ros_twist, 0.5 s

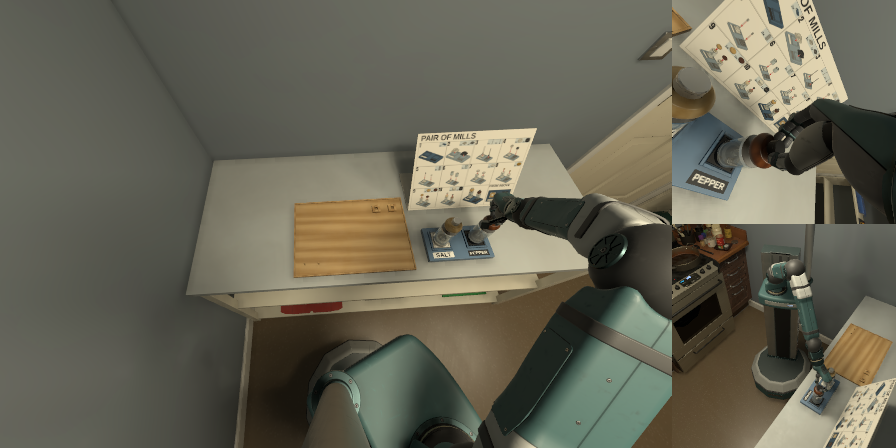R 612 340 181, 24 -18 -95, 59 81 -1, 18, tips 16 30 124, 23 63 125, 6 63 125. Base. Head 62 62. Camera -30 230 885, 22 42 -88, 88 -47 0

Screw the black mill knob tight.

twist: {linear: {x: 0.004, y: -0.004, z: 0.001}, angular: {x: 0.47, y: 0.39, z: -0.80}}
gripper: {position: 0.004}
thumb: {thumb_x: 0.000, thumb_y: 0.000, thumb_z: 0.000}
index: {index_x: 0.000, index_y: 0.000, index_z: 0.000}
middle: {middle_x: 0.000, middle_y: 0.000, middle_z: 0.000}
cmd_vel: {linear: {x: 0.000, y: 0.000}, angular: {z: 0.000}}
head: {pan: 0.00, tilt: 0.00}
